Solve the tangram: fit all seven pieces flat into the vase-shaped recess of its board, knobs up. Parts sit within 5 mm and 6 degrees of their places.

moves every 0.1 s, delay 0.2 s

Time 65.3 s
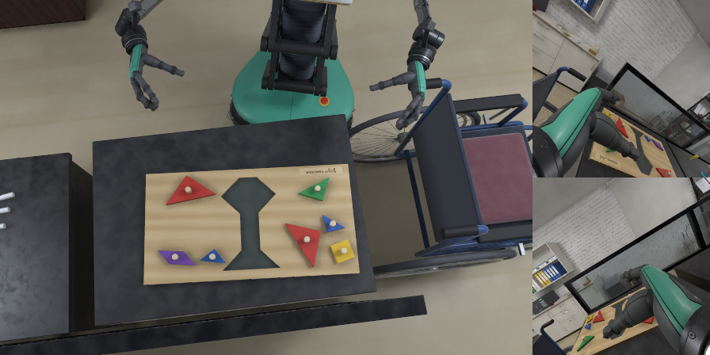C574 R436766389582523447453472416096t515488623i521606624m504606625r487607622l472604602e439796505 L578766375415520451452509587096t515512623i521394624m504394625r487393622l472396602e617798495

hold
B500500503
B500500511
B500500523
B500500535
B500500546
B500500556
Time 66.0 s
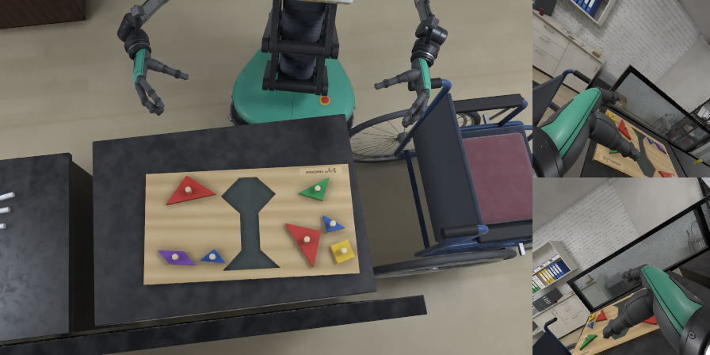C574 R441766385584523451457472414096t515488623i521606624m504606625r487607622l472604602e439796502 L583766378417520447448509585096t515512623i521394624m504394625r487393622l472396602e617798498

B500500565
B501500572
B501500577
B500500580
B500500582
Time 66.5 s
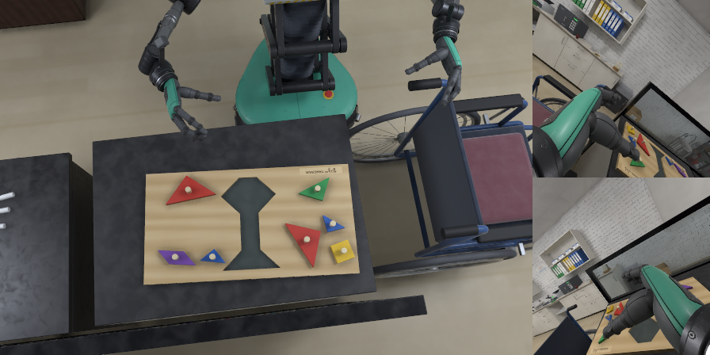C574 R468766367593523471477472407096t515488623i521606624m504606625r487607622l472604602e439796483 L607766391431520430431509571096t515512623i521394624m504394625r487393622l472396602e614798515

B500500582
B501500580
B500500577
B500500571
B500500564
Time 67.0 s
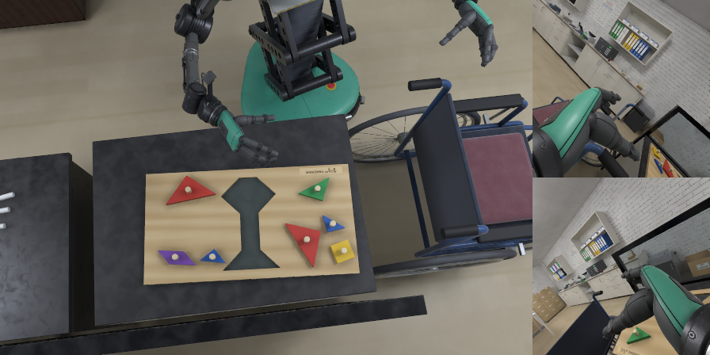C574 R507766353597523499505472404096t515488623i521606624m504606625r487607622l472604602e447796456 L634766417454520414413509548096t515512623i521394624m504394625r487393622l472396602e605798537

B501500555
B500500546
B500500535
B500500523
B500500511
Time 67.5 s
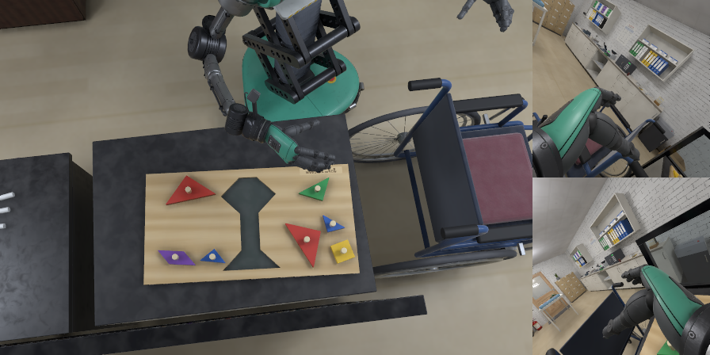C574 R536766351596523519525472407096t515488623i521606624m504606625r487607622l472604602e457796438 L648767439473520406405509530096t515512623i521394624m504394625r487393622l472396602e593798552

hold
hold
hold
R500501500
R500502500 L501500500
hold
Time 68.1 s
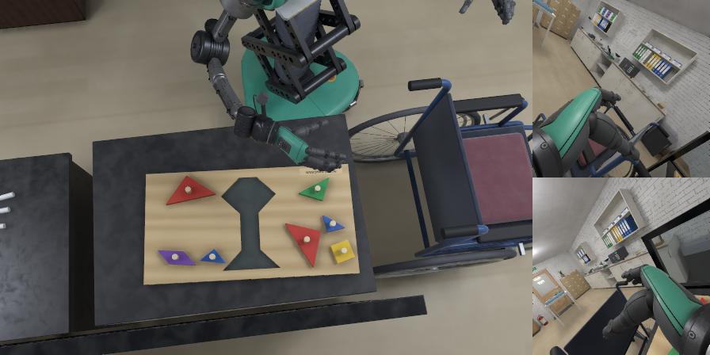C574 R541766351595523521527472408096t515488623i521606624m504606625r487607622l472604602e460796435 L649766443475520405404509527096t515512623i521394624m504394625r487393622l472396602e591798554

hold
L500500500
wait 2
Rm500499500
Ri498500500m500488501r500494501l500499500
Ri496500500m500457488r500467498l502482507
Ri495500500m502442464r502438474l505451500
Rm502455454r502444453l507437475
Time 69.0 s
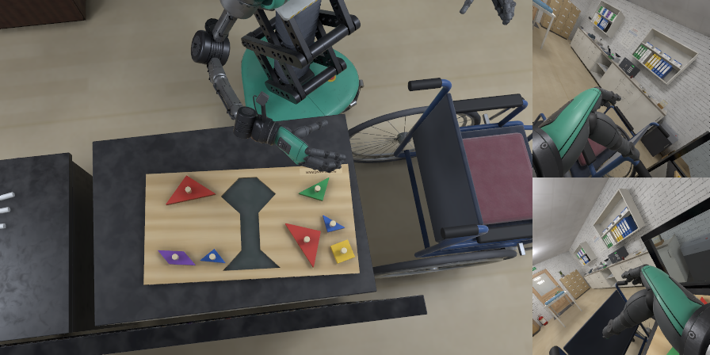C574 R540767351595523521527472408096t515488623i521606624m504606625r487607622l472604602e460796435 L649767443475520405404509527096t515512623i521394624m504394625r487393622l472396602e591798554

Ri498500500m502479464r503467451l505454453
Rr502492471l503482460
Rm500498493l500499479
Rm500499496l501500496
R498500499t500505501i499495501r500501496l501501496
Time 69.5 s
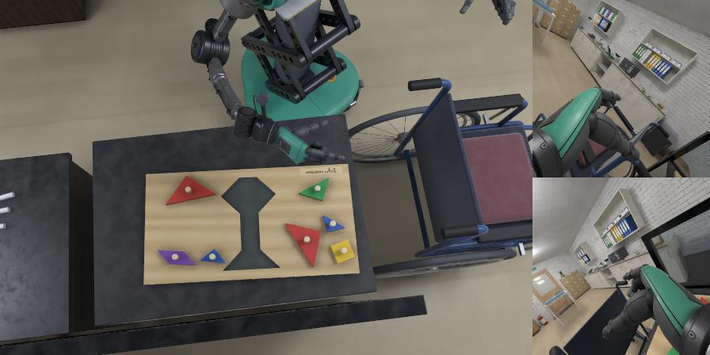C574 R540767351595523521527472408072t515488623i516605624m506544579r490540572l478538567e460796435 L649767443475520405404509527096t515512623i521394624m504394625r487393622l472396602e591798554

R495502496501502501500t500510501i499489501
R487504489502504503500t500512501i500489501l500501498
R477507481503507505500t500513500i500488500
R468510474503510506500t500512500i500487500
R463513470504511507500t500513500i500487500
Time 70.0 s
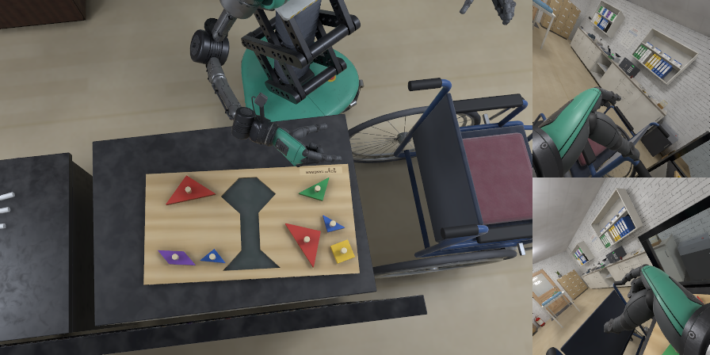C574 R538768349595524519525474407058t515497624i515595625m506543575r490540567l479539559e459796435 L649767443475520405404509527096t515512623i521394624m504394625r487393622l472396602e591798554

R461514468505512508500t500503500i500497500
R461514468505512509500t500507500i500495500m500500498r500500498l500500499
R462514468505512508500t500501500i500498500m500500499r500500499l501500500
R462515468505512508500t500504500i500495500l501500500
R462515468504512508500t500504500i500496500r500500501l500500501
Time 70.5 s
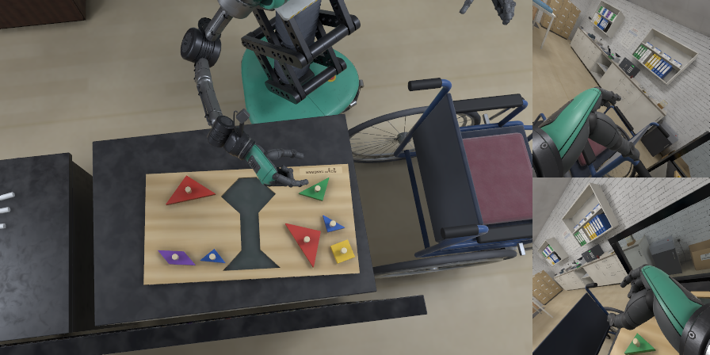C574 R519775333593536503510484402038t515510624i515583625m506543574r490540566l479539559e453791432 L649767443475520405404509527096t515512623i521394624m504394625r487393622l472396602e591798554

R463516469504512509500
R463517469505512509500t500499500i500499500e489487488
R463518469505513508500t500504500i500495500m500500499r500500499l500500499e490486487
R463520469505513508500t500501500i500499500m500500501r499500500l500500499e493487487
R464520469504512508500t500503500i500497500e495486485
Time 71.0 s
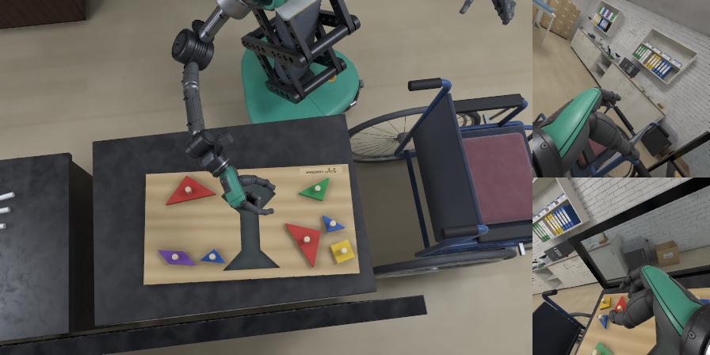C574 R500783316586549488491492401030t515515624i515577625m506543574r490540566l479539560e448785427 L649767443475520405404509527096t515512623i521394624m504394625r487393622l472396602e591798554

R465522470504512509500i500502500e497487484
R466523470504512509500l500500501
R467526471505512508500r501500500
R468529472505512508500
R472532475504511507500
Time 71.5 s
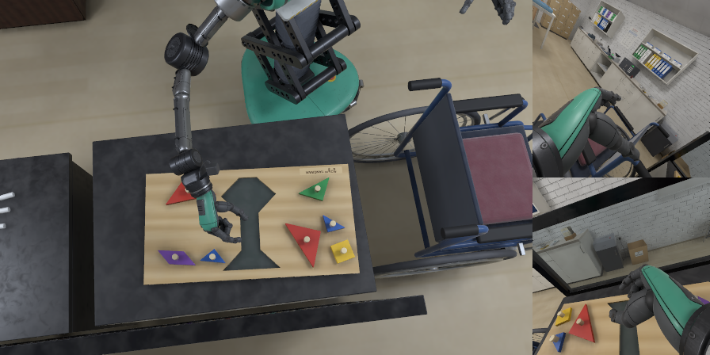C574 R482793301576561477473497404027t515517624i515575625m506543574r489540566l478539559e446778419 L649767443475520405404509527096t515512623i521394624m504394625r487393622l472396602e591799554

R476534478503509506500
R482534484502507505500
R489529489
R495524495
R499515498
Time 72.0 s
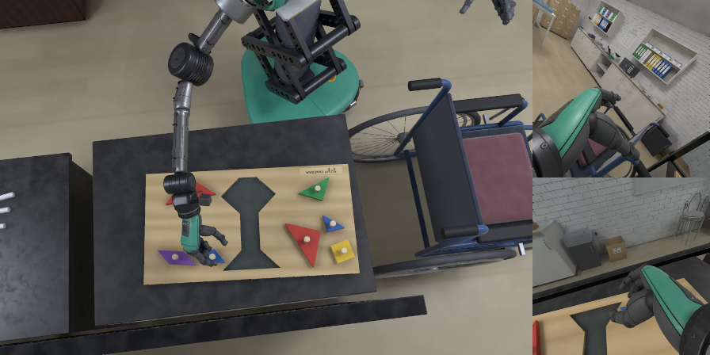C574 R466811287562572469455500410028t515517624i515577625m506543575r491540566l478539560e451775409 L649767442475520405404509527096t515512623i521394624m504394625r487393622l472396602e591799554

R500507499
R501502500
R500500500
hold
hold
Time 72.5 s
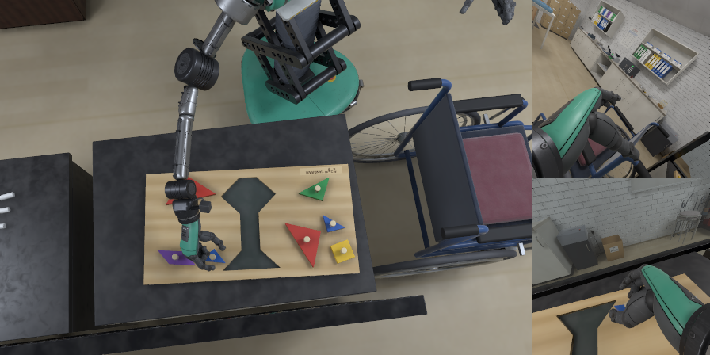C574 R465819286561572468455499411028t515517624i515577625m506543575r491540566l478539560e454776407 L649767442475520405404509527096t515512623i521394624m504394625r487393622l472396602e591799554

hold
hold
R501499500
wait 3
R494504502500501500500t500505500i500495500
R489509504501502500500
R488515505t500505500
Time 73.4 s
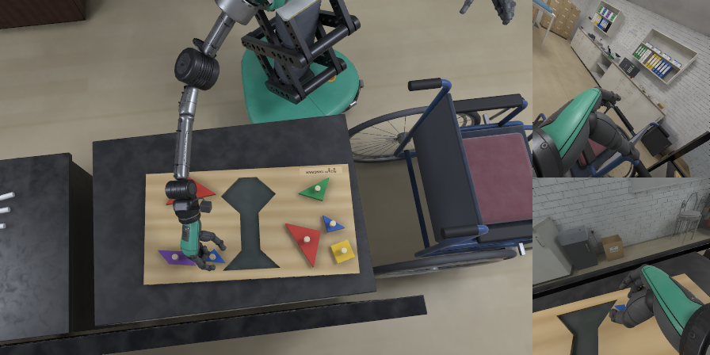C574 R465819286561572468454499411028t515517624i515577625m506543575r491540566l478539560e454776407 L649767442475520405404509527096t515512623i521394624m504394625r487393622l472396602e591799554

R491517503t500504500i500495500
R495515501t500504500i500495500
R498510500t500504500
R500505501t500504500i500495500
R500502500t500504500i500495500
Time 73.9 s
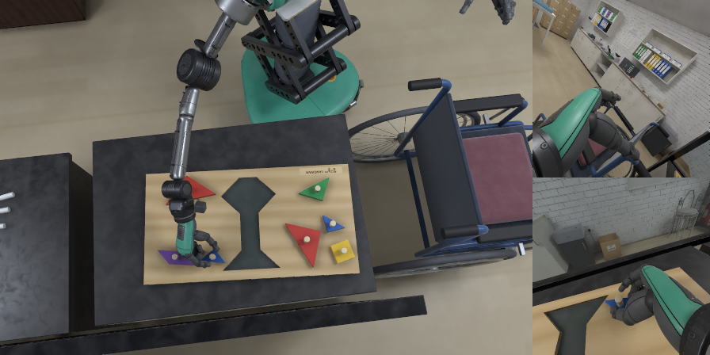C574 R460825287561572468453500412018t515524624i515570625m506543575r491540566l478539560e455778407 L649767443475520405404509527096t515512623i521394624m504394625r487393622l472396602e591799554

R500500500t500504500i500495500
Rt500505500i500495500
Rt499504500i500495500
Rt499504500i500495500
Rt499505500i500494500
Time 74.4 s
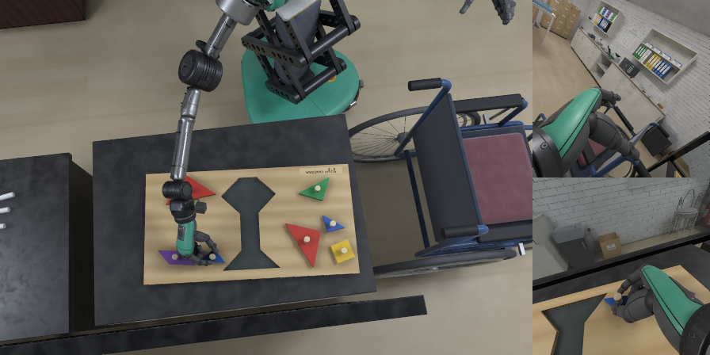C574 R460827288561573468453500412009t516530625i516563626m506543575r491540566l478539560e456778407 L649767443475520405404509527096t515512623i521394624m504394625r487393622l472396602e591799554

Rt500502499i500497499
R500499500t501505498i501495498m500500498r500500498l501500498
R500494501500501500500i501496498m500500497r500500497l501500497
R500489502500503500500t501507499i501494499
R501482506500506500500m500500497r500500497l500500498
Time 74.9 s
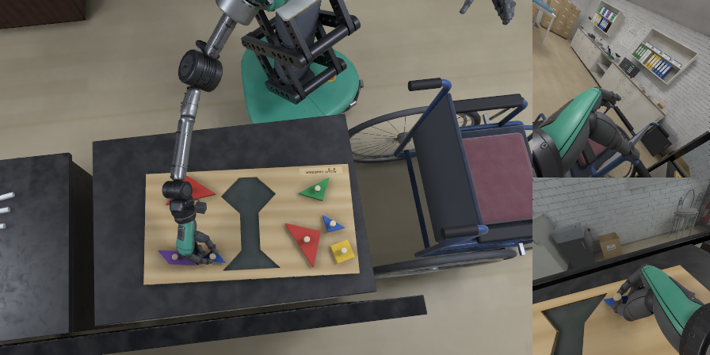C574 R460827287561573468453500412004t515532624i516559626m506543574r491540566l478539560e456778407 L649767443475520405404509527096t515512623i521394624m504394625r487393622l472396602e591799554

R503478510500510499500e477495521
R506482515500515499500t501507498i501493498m500500497r499501498l500501498e481501525
R508489517500518499500t501508498i501492498m500500497r499501498e494514525
R507495517500520500500t501509497i501491497m500500497l500501498
R506499517500521500500i501490497m500500497r500501497l500501498
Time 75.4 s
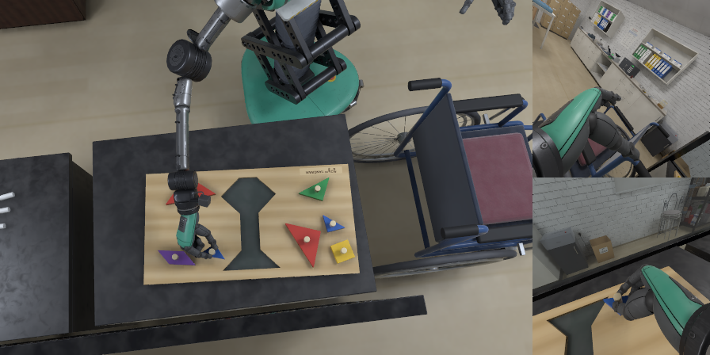C574 R461819291555573459441500419004t515533625i516559626m506544570r490540562l479539556e448777415 L649766442475520405404509527096t515512623i521394624m504394625r487393622l472396602e591799554

R506499516500521499500t501510497m500500497l500501498
R506500517500521499500m500500497r500501497l500501498
R506500517500521500500m500500497l500501498
R507500517500521500500m500501498r500501498
R508500516500521499500e523515504
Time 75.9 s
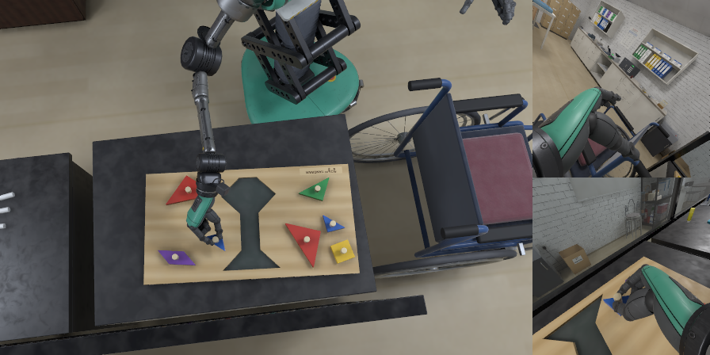C574 R463817299538572442416500445003t515533624i516558626m506544566r490542558l478541553e456791425 L649767442475520405404509527096t515512623i521394624m504394625r487393622l472396602e591799554

R508501516500520499500
R507501516501520500500
R507501516501521500500
R508500516500521499500
R509502516501520499500
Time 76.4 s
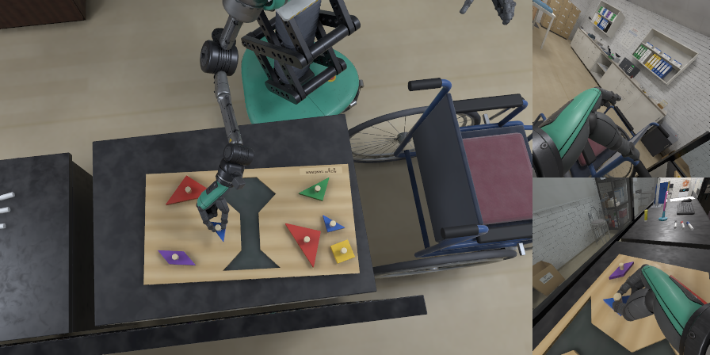C574 R465817308514572432402500479004t515533624i516558626m506545564r490542556l478542552e467799428 L649767443475520405404509527096t515512623i521394624m504394625r487393622l472396602e591799554

R509502515501520500500
R508501515501521500500e521503490
R508501515501521500500
R507501515501520499500
R507501515501520499500
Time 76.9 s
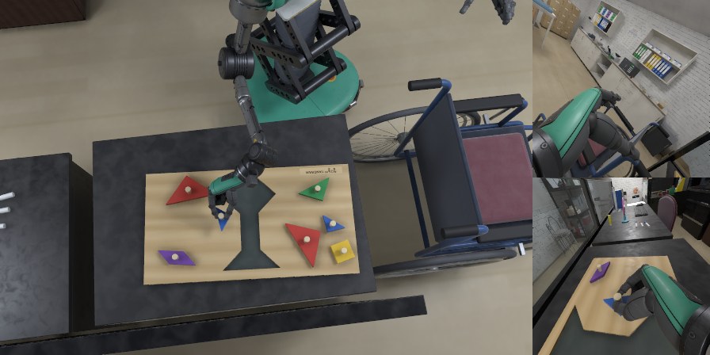C574 R468817316489572431401500516004t515533624i516558626m506545564r490542556l478542552e479802426 L649767443475520405404509527096t515512623i521394624m504394625r487393622l472396602e591799554

R507501515501520500500
R507500514500520500500
R506500514500520500500e529497490
R506500515500521500500e530496490
R507500515500521500500
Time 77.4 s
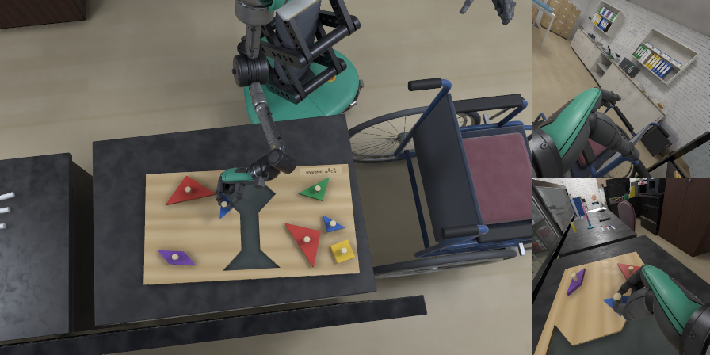C574 R470817324466572440413500550004t515533624i516558626m506545564r490542556l478542552e490802420 L649767443475520405404509527096t515512623i521394624m504394625r487393622l472396602e591799554

R506500514500520500500
R506500514501520500500e520492488
R504502514500520500500e529491489
R505506513500520499500e534489491
R505513511500517499500e527490492
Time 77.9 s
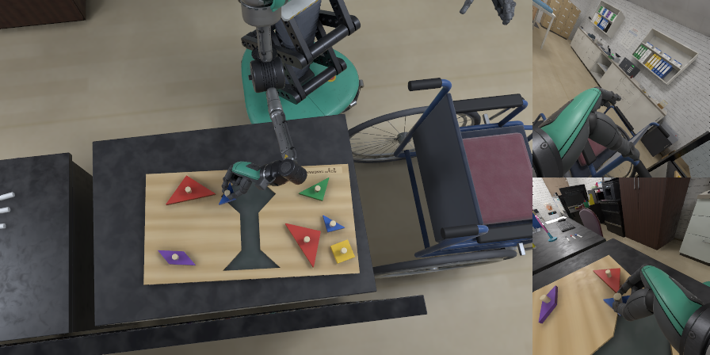C574 R473817333447572456437500577004t515533624i516558626m506545564r490542556l478542552e503799415 L649767442475520405404509527096t515512623i521394624m504394625r487393622l472396602e591799554

R504517508500512500500e516492494
R501515505500507500500e507496497
R500509502500503500500
R500505501
hold
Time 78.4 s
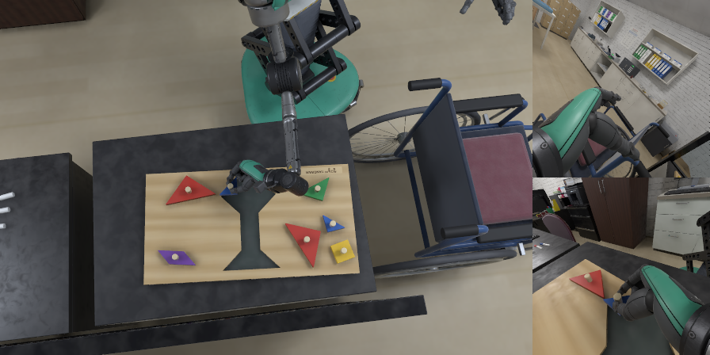C574 R475824338438573471458500591004t515533624i516558626m506545564r490542556l478542552e514795412 L649766442475520405404509527096t515512623i521394624m504394625r487393622l472396602e591799554

hold
hold
R501500500501500500500
R503501500502500501500
R504503499502500501500
R503506499502500501500
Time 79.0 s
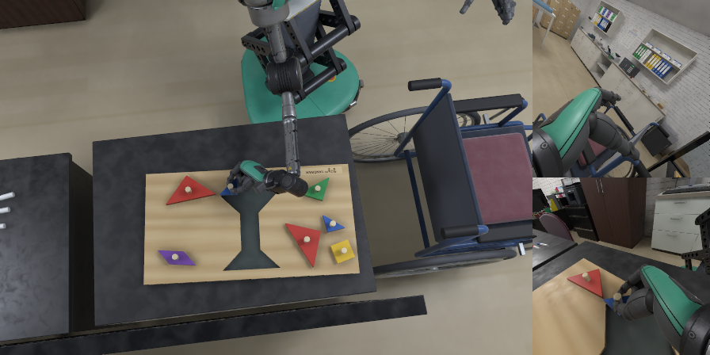C574 R475825339437573472459500591004t515533624i516558626m506545564r490542556l478542552e514795412 L649767443475520405404509527096t515512623i521394624m504394625r487393622l472396602e591799554

R502506500
R501504500
R501504500
R500504500
R499504500
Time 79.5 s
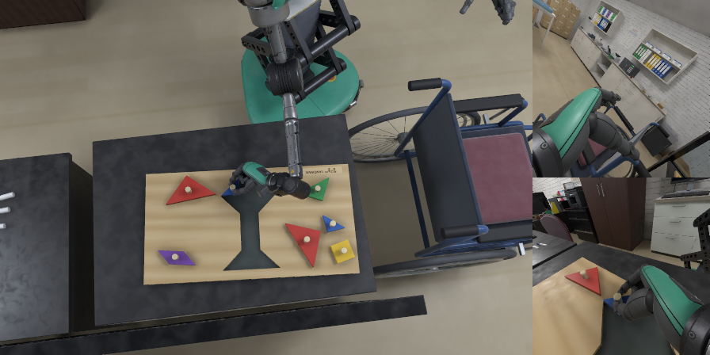C574 R476828339436573474459497591004t515533624i516558626m506545564r490542556l478542552e515794411 L649767442475520405404509527096t515512623i521394624m504394625r487393622l472396602e591799554

R499503501
R499503501
R499502501500499500500
hold
hold
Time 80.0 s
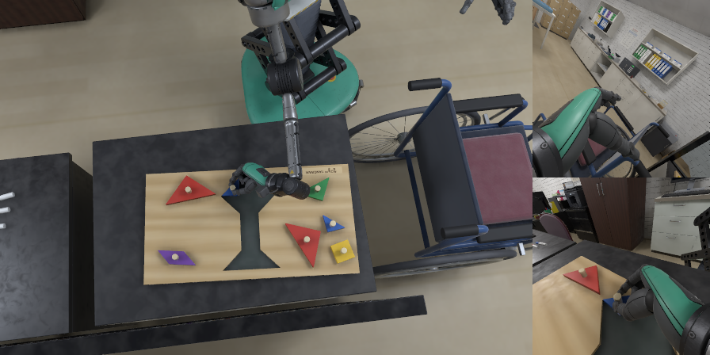C574 R476830339436573474459497591004t515533624i516558626m506545564r490542556l478542552e515794411 L649767442475520405404509527096t515512623i521394624m504394625r487393622l472396602e591799554

hold
Rt501505499i501495498
Rt499500500i500499500
Rt500499500i500501500
Rt500498500i500502500
Rt500498500i500502500
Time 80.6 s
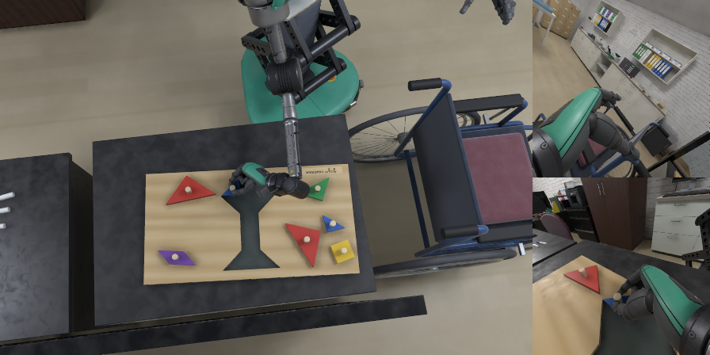C574 R476830339437573473458497591005t515532625i516559626m506545564r490542556l478542552e514795411 L649767443475520405404509527096t515512623i521394624m504394625r487393622l472396602e591799554

Rt500497500i499503500
Rt500493500i499509500m500500502r500499502l501498502
Rt500488499i499513499m500501504r500498506l500499503
Rt500488499i500514499m500500505l501498505
Rt500492500r500499503
Rm500497505r500500502l500500503
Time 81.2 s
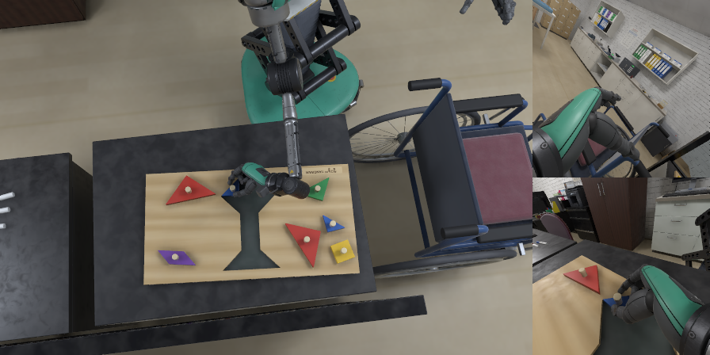C574 R476830339437573474458497591017t515525625i515568626m506545565r490541559l478540553e514795411 L649767443475520405404509527096t515512623i521394624m504394625r487393622l472396602e591799554

Ri500501500m500499505r500500502l500500502
R499497500m500499505r500501503
R498493500r500500502l500500501
R493487500500499500500r500500502l500500501
R484479500500497500500
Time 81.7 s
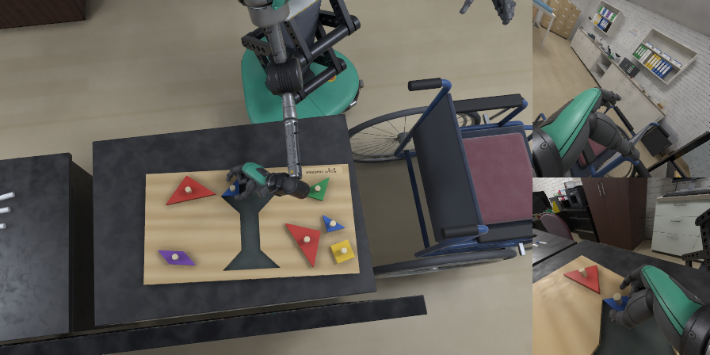C574 R476830339437573474458497591029t515516625i515577625m506543573r490541564l478540558e514795411 L649767442475520405404509527096t515512623i521394624m504394625r487393622l472396602e591799554

R471477499500494500500
R459479498499492500500l501499501
R452486498499491500500
R450493498500490500500
R456500498500491500500
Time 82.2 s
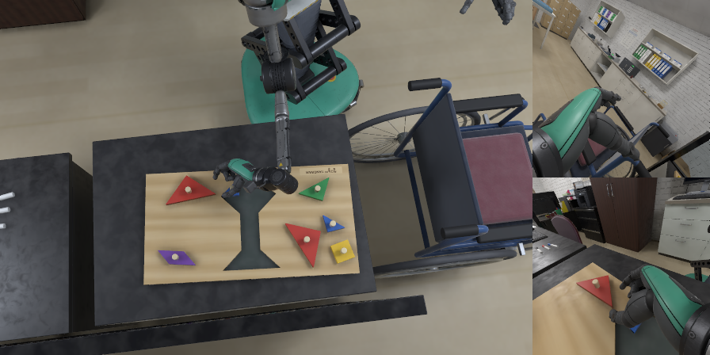C574 R465820338439573468451497587029t515516625i515577625m506543574r490541566l478540559e509798413 L649767443475520405404509527096t515512623i521394624m504394625r487393622l472396602e591799554

R465503499499493500500
R476504499499495500500
R487504500
hold
R499501500
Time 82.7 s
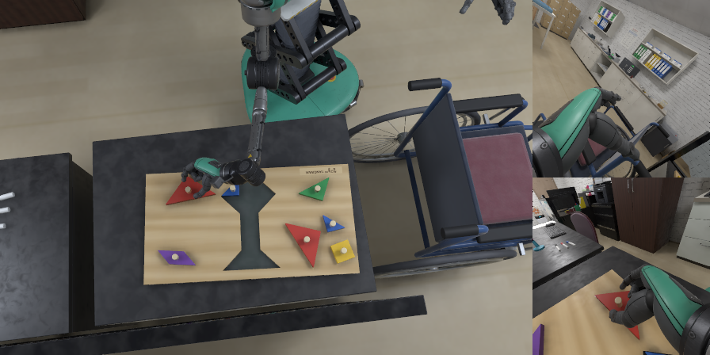C574 R444820337445573460440499580029t515517625i515577625m506543574r490540566l479539560e498801418 L649767443475520405404509527096t515512623i521394624m504394625r487393622l472396602e591799554

R500500500
hold
hold
R500504501t500506500i500495500
R500509501
R500513501
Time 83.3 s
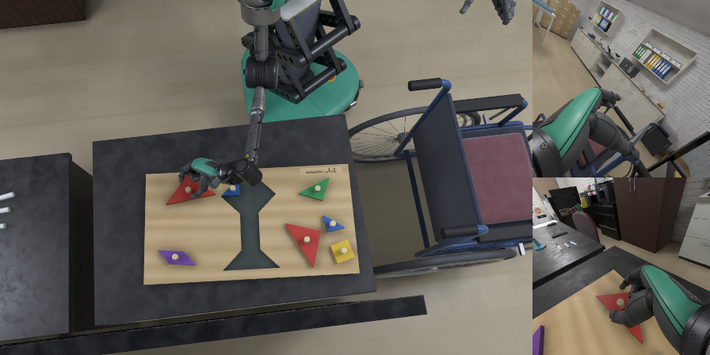C574 R443820337445573459439499580029t515517625i515577625m506543574r490540566l479539560e498801418 L649767443475520405404509527096t515512623i521394624m504394625r487393622l472396602e591799554

R500514501t500505500i500496500
R500512501t500505500i500496500
R500509500t500505500i500496500
R500505500t500505500i500496500
Rt500505500i500496500
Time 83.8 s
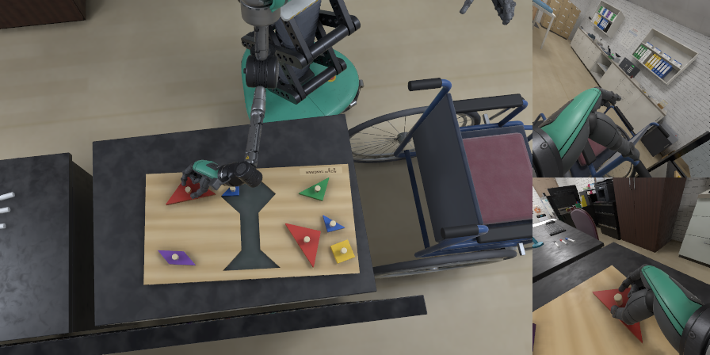C574 R443827337445573459439499580017t515525625i515570625m506543574r490540566l479539560e498802419 L649767443475520405404509527096t515512623i521394624m504394625r487393622l472396602e591799554

Rt500505500i500496500
Rt500505500i500495500
Rt500505500i500495500
Rt500505500i500495500
Rt500506500i500495500
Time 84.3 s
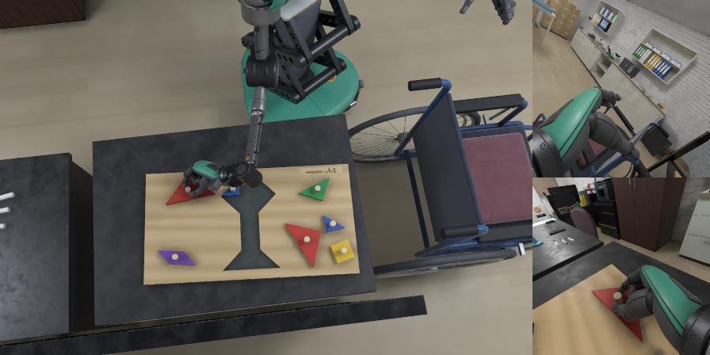C574 R443828337445573459439499580007t515532625i515564625m506543574r490540566l479539560e498802419 L649767443475520405404509527096t515512623i521394624m504394625r487393622l472396602e591799554

Rt500503499i500498499
R500499500t501506498i501494498m500500498r500500498l500501498
R500496500m500500497r500500497l500500497
R502492499500498500500t500508497i501492498
R505489496500494500500t500508498m500500497r500500497l501500497
